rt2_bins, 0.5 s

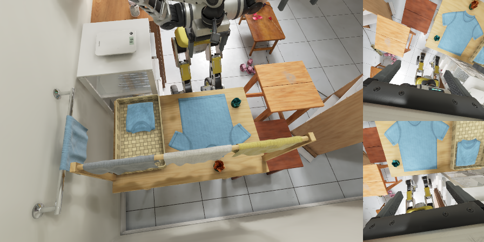R 377 -144 374, 0 0 -100, 0 -100 0, 110. L 371 160 497, 0 0 -100, 0 -100 0, 110. Base. Camera 837 -367 885, -37 10 -92, 26 97 0

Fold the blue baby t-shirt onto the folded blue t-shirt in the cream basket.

0 128 127 128 128 128 128 0 129 127 128 128 128 128 0 167 128 129
